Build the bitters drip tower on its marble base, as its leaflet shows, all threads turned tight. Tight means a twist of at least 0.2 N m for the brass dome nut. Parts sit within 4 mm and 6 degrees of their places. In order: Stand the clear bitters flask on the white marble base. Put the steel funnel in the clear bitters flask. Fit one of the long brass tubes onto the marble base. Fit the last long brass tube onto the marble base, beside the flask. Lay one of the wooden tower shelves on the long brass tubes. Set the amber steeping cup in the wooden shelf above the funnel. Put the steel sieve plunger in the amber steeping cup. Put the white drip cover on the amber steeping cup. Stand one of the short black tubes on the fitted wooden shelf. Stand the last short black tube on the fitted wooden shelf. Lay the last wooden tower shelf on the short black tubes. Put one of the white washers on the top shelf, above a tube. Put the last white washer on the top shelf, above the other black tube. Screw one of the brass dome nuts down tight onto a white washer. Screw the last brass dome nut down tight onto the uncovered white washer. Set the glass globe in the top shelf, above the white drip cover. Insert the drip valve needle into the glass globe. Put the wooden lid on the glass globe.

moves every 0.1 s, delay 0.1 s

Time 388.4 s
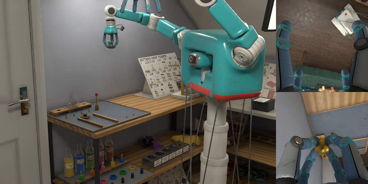C513 R465562819500600499482499402019t500484623i516500623m500517623r483500622e531526825 L504502603499600500469500595126t500573623i573500623m500427623r427500623e566486614

Ri483502492m499482491r514502494 L500499500 B478492406
R501499501500501500500i483502492m499482491r514502494 L499499501 B477491396
R501499502t500513494i483502491m499482491r514502493 L500499502500501500500 B477490392
Ri483502491m499482491r514502493 B477488392
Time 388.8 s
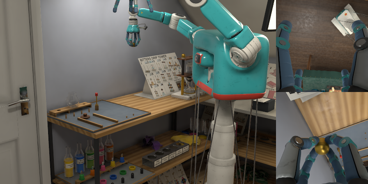C513 R501562845500600499462499407019t500484623i516500623m500517623r483500623e566526837 L496502626499600500488500599126t500573623i573500623m500427623r427500623e559487623

Ri483502491m499482491r514502493 B478485393
Ri483502491m499482491r514502493 B479484395
Ri483502491m498482491r514502493 B481482398
Ri483502491m498482491r514502493 B482481404
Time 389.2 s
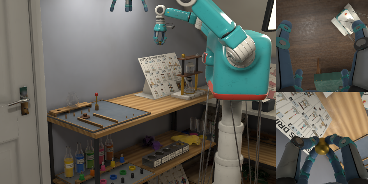C513 R545562864500600500442499418019t500484623i516500623m500517623r483500623e607526842 L492502651499600501511500599126t500573623i573500623m500427623r427500623e553487635

Ri483502491m498482491r514502493 B483479411
Ri483502491m498482491r514502493 B484477418
R499499500i483502491m498482491r514502493 B486475427
R499499500i483502491m498482491r514502493 B489474436
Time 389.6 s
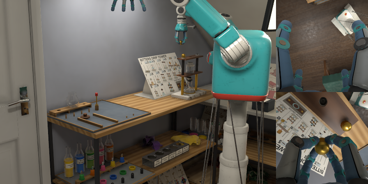C513 R580562872499600500430499429019t500484623i516500623m500517623r483500623e639526840 L492502671499600501528500596126t500573623i573500623m500427623r427500623e549487646

R499499500i483502491m498482491r514502493 L499499500 B492473449
Ri483502491m498482491r514502493 B494471466
R498499500500499499500i483502491m498482491r514502493 L500499499500499500500
Ri483502491m498482491r514502493 L500498497
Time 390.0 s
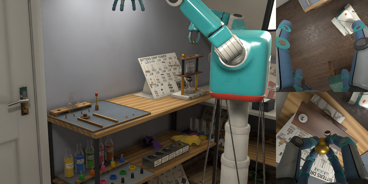C513 R600562875500600500422499437019t500484623i516500623m500517623r483500623e658526836 L491502685499600501538500593126t500573623i573500623m500427623r427500623e545487654

R500497499i483502491m498482491r514502493
Ri483502491m498482491r514502493
Ri483502491m498482491r514502493
R500499499i483502491m498482491r514502493
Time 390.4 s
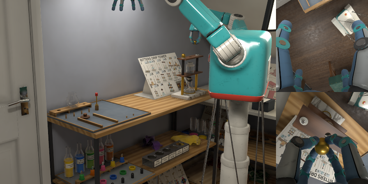C513 R601562875500600500422500437019t500484623i516500623m500517623r483500623e659526836 L490502686499600501538500592126t500573623i573500623m500427623r427500623e544486655

Ri483502491m498482491r514502493 L500499499
Ri483502491m498482491r514502493 L501499499
Ri483502491m498482491r514502493
Ri483502491m498482491r514502493
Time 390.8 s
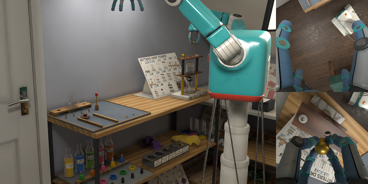C513 R600562875500600500423500437019t500484623i516500623m500517623r483500623e658526836 L490502685499600501538500593126t500573623i573500623m500427623r427500623e545486654

R501499501500499500500i483502491m498482491r514503493 B500500500
R502502503500497500500t500513493i483503491m498482491r514503493
R502506506500493500500i483503491m498482490r514503493
R515509512500489500500i483503491m498482490r514503493 L502499501
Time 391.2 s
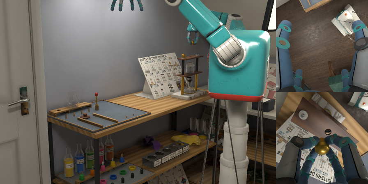C513 R597563876501600500425500434019t500484623i516500623m500517623r483500623e656526837 L489503684500600501537500593126t500573623i573500623m500427623r427500623e544486654

R524513517500485500500i483503491m498482491r514503493 L507496501500501501500
R520516520500482501500i483503491m498482491r514503493
R512518520500481500500i484503491m498482491r514503493 L499500500500500500500
R508517515501484500500i484503491m498482490r514503493 L498500499
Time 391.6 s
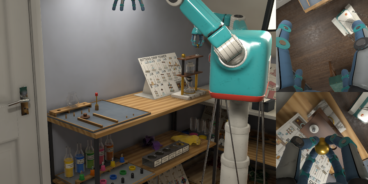C513 R607570883500600499442499418019t500484623i516500623m500517623r483500623e660527836 L491502685499600501538500592126t500573623i573500623m500427623r427500623e544486655

R506514509501488500500i484503491m498482490r514503493
R505509504501493500500i484503492m498482491r514503493
R501507500500497500500i484503492m498482491r514503493 L502498498500499500500
Ri484503492m498482491r514503493 L499499498
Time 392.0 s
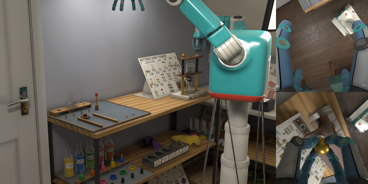C513 R610576887500600500455500411019t500484623i516500623m500517623r483500623e660529836 L491502685499600501538500592126t500573623i573500623m500427623r427500623e545486654

R498500500i484503492m498482491r514503493
Ri484503492m498482491r514503493
Ri484503492m498482491r514503493
Ri484503492m498482491r514503493
